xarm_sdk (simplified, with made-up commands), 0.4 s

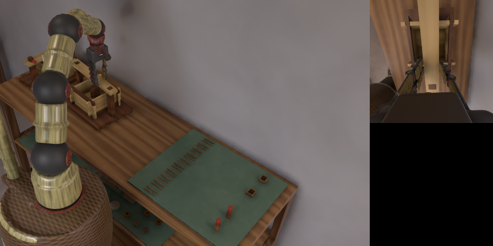R 592 416 1010, 0 4 -100, 100 -7 0, 43. Base. Camera -433 -887 2161, 60 45 -66, 63 -77 5
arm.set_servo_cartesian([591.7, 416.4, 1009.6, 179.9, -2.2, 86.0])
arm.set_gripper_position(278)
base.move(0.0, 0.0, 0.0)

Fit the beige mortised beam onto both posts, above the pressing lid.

arm.set_servo_cartesian([590.9, 416.8, 1009.5, 180.0, -1.6, 86.0])
arm.set_gripper_position(216)
base.move(0.0, 0.1, 0.0)
